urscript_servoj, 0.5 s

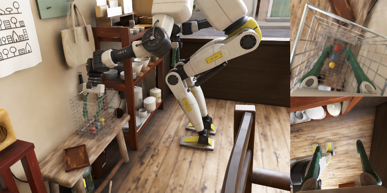R joints 2 10 -16 123 17 -86 2, 249 -260 465, 0 0 -100, 0 -100 0, 124. L joints 39 30 -4 77 -35 -74 -42, 472 572 409, 0 36 -93, 98 17 7, 49. Torso joints 253. Camera -148 1371 951, 34 -84 -42, -93 -36 -4
servoj([0.0288, 0.1775, -0.2742, 2.1517, 0.2932, -1.4936, 0.0322]) # right
rq_move(0) # right
servoj([0.6778, 0.5309, -0.0666, 1.3400, -0.6115, -1.2912, -0.7364]) # left
rq_move(155) # left
set_torso([0.253])

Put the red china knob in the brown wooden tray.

servoj([0.0286, 0.1761, -0.2732, 2.1510, 0.2929, -1.4931, 0.0309]) # right
servoj([0.7074, 0.5451, -0.1507, 1.2619, -0.5451, -1.2281, -0.7424]) # left
